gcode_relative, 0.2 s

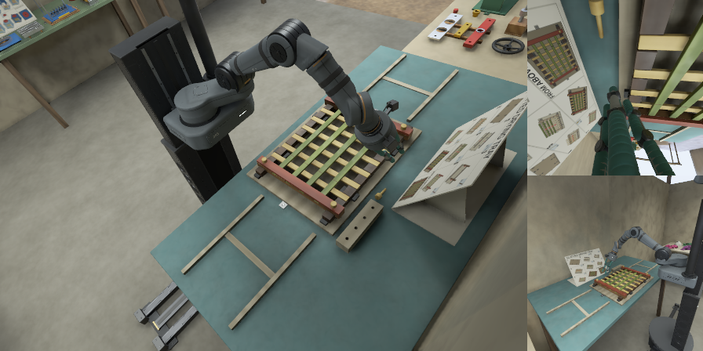R 637 309 70, 21 46 -86, -70 -55 -46, 30. Base. Camera 895 -349 869, -53 33 -78, 70 69 -18

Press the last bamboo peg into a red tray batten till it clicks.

G91 G1 X2.4 Y-13.4 Z-0.9 A-2.2 B4.7 C-6.3 S29.7
